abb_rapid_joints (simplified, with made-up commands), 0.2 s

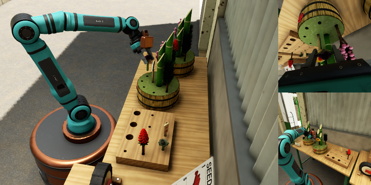R joints -30 -21 125 -41 65 82, 502 98 233, 51 -39 -76, 61 79 0, 49. Camera 525 -1152 971, -5 79 -62, 100 6 0
MoveAbsJ [-29.6,-20.8,124.6,-41.2,64.7,82.0], v10, fine, tool0;
g_MoveTo 49.1;

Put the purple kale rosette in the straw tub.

MoveAbsJ [-29.6,-20.6,125.3,-41.2,64.1,82.6], v40, fine, tool0;
g_MoveTo 45.2;
